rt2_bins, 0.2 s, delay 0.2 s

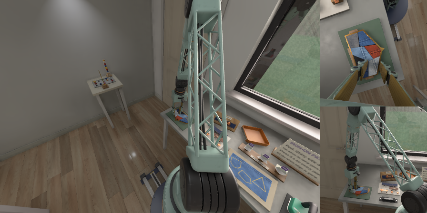R 537 -404 49, 0 0 -100, 44 90 0, 48. Base. Camera 47 161 808, 59 -43 -68, -59 -80 0

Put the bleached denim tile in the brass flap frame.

0 128 128 131 128 128 128 185 128 128 128
